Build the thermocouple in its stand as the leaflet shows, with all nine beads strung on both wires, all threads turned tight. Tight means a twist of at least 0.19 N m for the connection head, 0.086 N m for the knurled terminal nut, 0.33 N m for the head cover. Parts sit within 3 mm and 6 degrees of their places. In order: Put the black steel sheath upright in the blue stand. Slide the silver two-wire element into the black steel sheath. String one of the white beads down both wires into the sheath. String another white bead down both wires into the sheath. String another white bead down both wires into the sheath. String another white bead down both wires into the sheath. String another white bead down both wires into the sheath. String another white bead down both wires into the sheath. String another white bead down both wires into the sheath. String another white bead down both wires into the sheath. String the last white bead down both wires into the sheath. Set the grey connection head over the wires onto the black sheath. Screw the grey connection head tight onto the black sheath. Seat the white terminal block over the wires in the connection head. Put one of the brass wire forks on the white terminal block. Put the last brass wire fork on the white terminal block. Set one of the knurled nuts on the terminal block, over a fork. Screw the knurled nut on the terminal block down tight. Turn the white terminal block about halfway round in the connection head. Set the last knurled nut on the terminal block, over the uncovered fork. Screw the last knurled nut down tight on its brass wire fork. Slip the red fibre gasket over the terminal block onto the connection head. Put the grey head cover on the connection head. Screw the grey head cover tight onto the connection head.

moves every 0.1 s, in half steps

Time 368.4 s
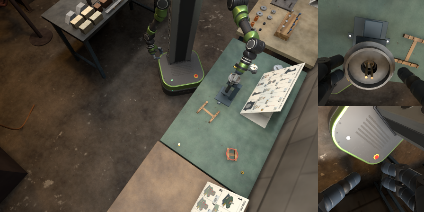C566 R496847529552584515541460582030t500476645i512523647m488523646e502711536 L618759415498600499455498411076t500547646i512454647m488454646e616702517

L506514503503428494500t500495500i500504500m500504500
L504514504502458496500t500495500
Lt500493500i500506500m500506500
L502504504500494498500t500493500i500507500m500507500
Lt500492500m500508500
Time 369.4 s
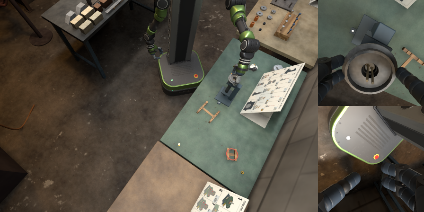C566 R496847529552584515541460582030t500476645i512523647m488523646e502711536 L618761415500600500475500403071t500544645i512456647m488456647e614703518

L498500498496606500500i500508500
L496498498494628501500t500493500i500507500m500507500
L494496499494642503500
L494496501497648506500
L495496506499652506500t500492500
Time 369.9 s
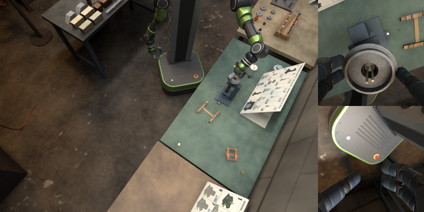C566 R496847529552584515541460582030t500476645i512523647m488523646e502711536 L618761415499600499408499461071t500544646i512455647m488456647e619698509

L495498508502646504500t500492499i500508499m500508499
L497498510502636502500t500491499
L497496510502616500500t500495500i500505500m500504500
L499490506502586498500t500499500i500500501m500500501
L502488504502544498500t500502500i500499500m500499500
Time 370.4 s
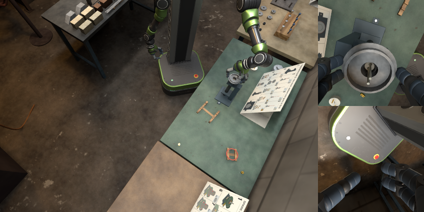C566 R496847529552584515541460582030t500476645i512523647m488523646e502711536 L618761415500600500409499542073t500544645i512454647m488454647e621684492

L502490502500498498500t500503500i500498500m500498500
L500494502500450498500t500505500i500497500m500497500
L498496504502406502500t500505500i500496500m500496500
L496496504502376504500t500504500i500498500
L496494502499360506500
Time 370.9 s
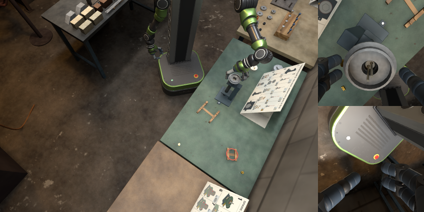C566 R496847529552584515541460582030t500476645i512523647m488523646e502711536 L618760415500600501400500493082t500550645i512451647m488451647e621690498

L496494500497354506500
L496496496496352504500
L499496494494356501500t500495500i500505500m500505500
L501496494494364499500
L502502496496384498500t500495500i500505500m500505500
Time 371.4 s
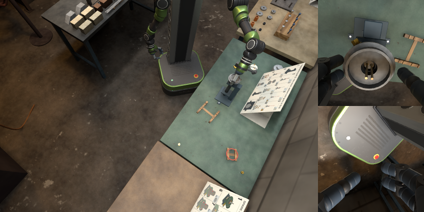C566 R496847529552584515541460582030t500476645i512523647m488523646e502711536 L618760415498600499454498411075t500546645i512454647m488454647e617701515

L502512500500412496500t500498500i500501500m500502500
L504518504502454496500t500495500i500504500m500504500
L502514504502504496500t500495500
L502506502500554498500t500493500i500506500m500507500
L498498500496598500500t500492500i500507500m500507500
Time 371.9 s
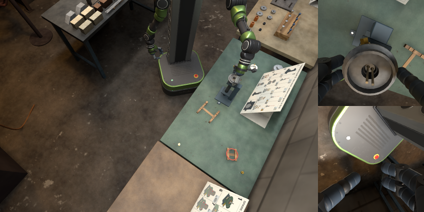C566 R496847529552584515541460582030t500476645i512523647m488523646e502711536 L618762415500600500463500407072t500544645i512455647m488455646e615702517

L496494498494626501500t500491500i500507500m500508500
L494494499494640503500t500490499i500508500m500509500
L494494501495646506500t500489499i500509500m500510500
L495494506499648506500
L495494510502646504500t500491499
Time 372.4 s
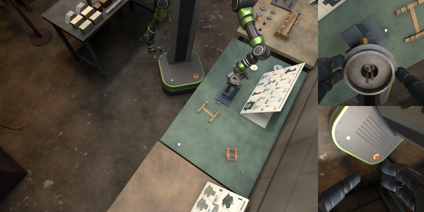C566 R496847529552584515541460582030t500476645i512523647m488523646e502711536 L618762415499600499402498481071t500543645i512455647m488455647e620695505

L497496510504636502500t500492499i500508499m500509499
L499494510504616500500t500495500i500505500m500505500
L501490506502586498500t500499500i500501500m500501500
L502486504500548496500t500501500i500499500m500499500
L502488502500500498500t500502500i500498500m500498500
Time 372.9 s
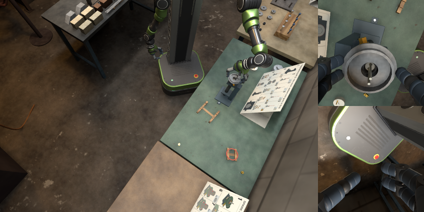C566 R496847529552584515541460582030t500476645i512523647m488523646e502711536 L618761415500600501411500545073t500544645i512454647m488454647e621683490

L502492502500454498500t500504500i500497500m500496500
L500496504502410502500t500506500i500495500m500495500
L496496504502378504500i500497500m500498500
L496496502499360506500
L496494500497354506500
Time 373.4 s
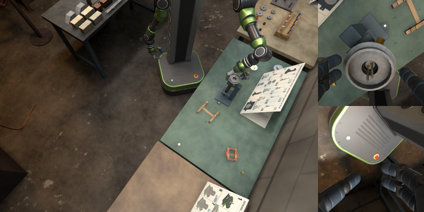C566 R496847529552584515541460582030t500476645i512523647m488523646e502711536 L618760415499600501401499485083t500550645i512450647m488450647e621693502

L496496498496352504500
L499496494494356501500t500495500i500504500m500505500
L501496494494364499500
L503500494496380498500t500495500i500505500m500505500
L502512500500408496500t500497500i500505500m500504500
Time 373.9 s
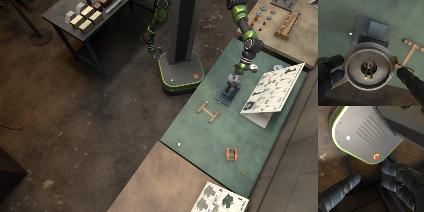C566 R496847529552584515541460582030t500476645i512523647m488523646e502711536 L618760415498600499460498409075t500546645i512454647m488454647e616702517

L504518502502448496500t500496500i500503500
L502514504502500496500t500495500i500504500m500505500
L500506502500550498500t500493500i500506500m500506500
L498500500496594500500t500492500i500507500m500507500
L496496498494622501500t500491500i500508500m500508500
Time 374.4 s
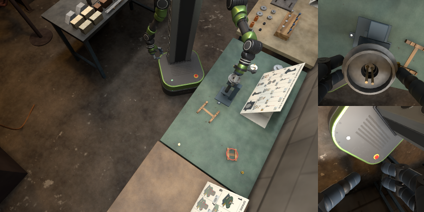C566 R496847529552584515541460582030t500476645i512523647m488523646e502711536 L618762415500600500458500409072t500544645i512454647m488455646e616702516

L496496500494640503500t500490499i500509500m500509500
L496494502496648504500t500490499i500510500
L495494506498650504500
L495494508500648504500t500491499i500509499
L497496510502638504500t500492500i500508500m500508500
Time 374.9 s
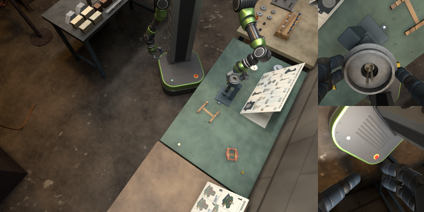C566 R496847529552584515541460582030t500476645i512523647m488523646e502711536 L618762415499600499400499498071t500543645i512455647m488455647e621693502

L499496508504622500500t500495500i500505500m500505500
L499490506502592498500t500499500i500501500m500501500
L502486504502554496500t500501500i500499500m500499500
L502488502500506498500t500502500i500498500m500498500
L502492502500460498500t500504500i500497500m500497500
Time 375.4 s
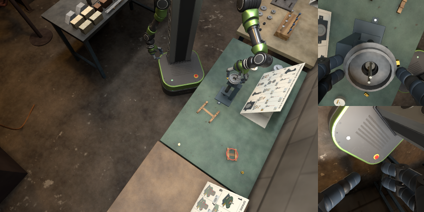C566 R496847529552584515541460582030t500476645i512523647m488523646e502711536 L618760415500600500410500544074t500544646i512453647m488454647e621683491

L498496504502414502500t500506500i500495500m500495500
L496496504502380504500i500498500m500497500
L496496502499360506500
L496496500497354506500
L496496498496352504500
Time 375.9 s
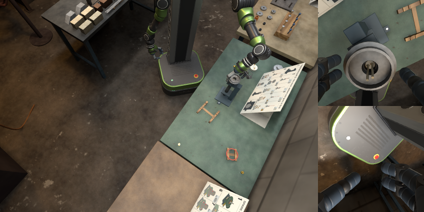C566 R496847529552584515541460582030t500476645i512523647m488523646e502711536 L618760415498600501410499457083t500550646i512450647m488451647e620695505

L498496496494356503500t500495500i500505500m500505500
L501496494494362501500
L503500494496378500500i500505500m500505500
L502508498500406496500t500499500i500501500m500501500
L504514504503434494500t500494500i500504500m500504500
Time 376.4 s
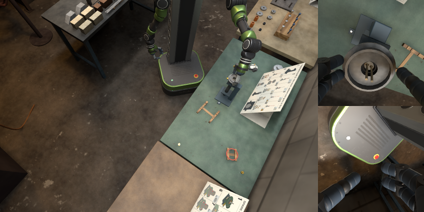C566 R496847529552584515541460582030t500476645i512523647m488523646e502711536 L618761415499600499475499403075t500546646i512454647m488454647e615703518

Lt500495500
L502506504502484496500t500493500i500506500m500506500
Lt500492500i500506500m500508500
Lt500491499i500507500
L502502502500500500500t500490499i500507500m500509500
Lt500489499i500508500m500510500
Lt500489499
